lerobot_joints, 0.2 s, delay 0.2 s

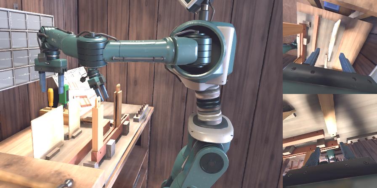R joints 81 23 -97 57 102 -98 -146, 504 -183 938, -42 0 -91, 0 -100 0, 64. L joints 87 27 -79 66 83 -97 -51, 580 179 1054, 0 0 -100, 100 0 0, 64. Torso joints 465. Base. Camera 63 986 1279, 19 -95 -24, -98 -21 5
{"right_j1.pos": 81.3, "right_j2.pos": 23.1, "right_j3.pos": -96.6, "right_j4.pos": 57.2, "right_j5.pos": 102.4, "right_j6.pos": -97.9, "right_j7.pos": -145.9, "right_grip.pos": 58, "left_j1.pos": 86.6, "left_j2.pos": 26.8, "left_j3.pos": -79.2, "left_j4.pos": 66.4, "left_j5.pos": 83.3, "left_j6.pos": -97.4, "left_j7.pos": -50.9, "left_grip.pos": 58, "t1.pos": 465.3, "forward.pos": 0.0, "left.pos": 0.0, "turn_left.pos": 0.0}

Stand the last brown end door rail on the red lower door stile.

{"right_j1.pos": 81.3, "right_j2.pos": 23.1, "right_j3.pos": -96.6, "right_j4.pos": 57.4, "right_j5.pos": 102.4, "right_j6.pos": -97.9, "right_j7.pos": -145.6, "right_grip.pos": 58, "left_j1.pos": 86.5, "left_j2.pos": 27.0, "left_j3.pos": -79.1, "left_j4.pos": 66.7, "left_j5.pos": 83.4, "left_j6.pos": -97.3, "left_j7.pos": -50.9, "left_grip.pos": 58, "t1.pos": 465.3, "forward.pos": 12.0, "left.pos": -21.2, "turn_left.pos": 0.0}
